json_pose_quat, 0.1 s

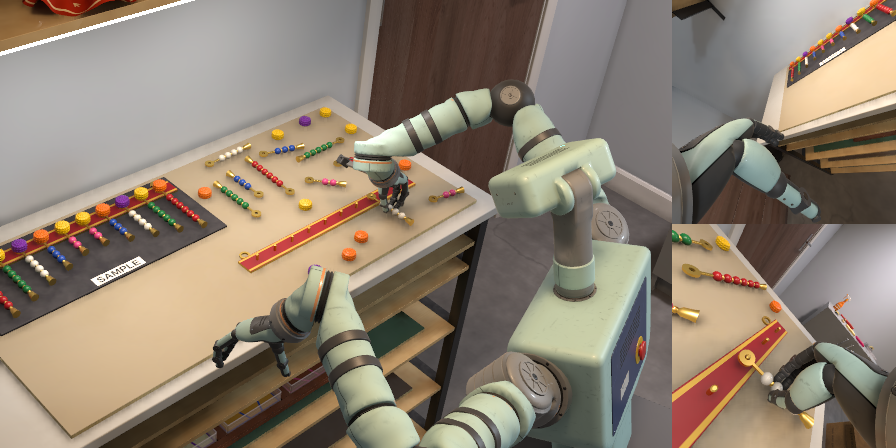R 553 -306 30, 0 0 -100, -27 -96 0, 10, tips 12 28 104, 17 51 105, 3 51 105. L 476 374 181, 0 0 -100, -96 -29 0, 81, tips 13 10 103, 18 -89 104, 3 -90 105. Base. Camera -23 1231 1227, 33 -72 -61, -88 -47 9
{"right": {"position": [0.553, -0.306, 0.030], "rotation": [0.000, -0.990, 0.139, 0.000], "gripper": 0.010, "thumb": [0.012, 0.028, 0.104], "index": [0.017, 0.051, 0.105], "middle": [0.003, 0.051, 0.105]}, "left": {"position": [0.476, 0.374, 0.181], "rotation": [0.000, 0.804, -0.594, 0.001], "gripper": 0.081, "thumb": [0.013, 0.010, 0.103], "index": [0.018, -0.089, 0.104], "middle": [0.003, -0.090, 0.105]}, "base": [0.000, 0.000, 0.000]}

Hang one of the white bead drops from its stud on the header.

{"right": {"position": [0.553, -0.306, 0.025], "gripper": 0.000, "thumb": [0.013, 0.044, 0.099], "index": [0.017, 0.041, 0.101], "middle": [0.004, 0.045, 0.103]}}
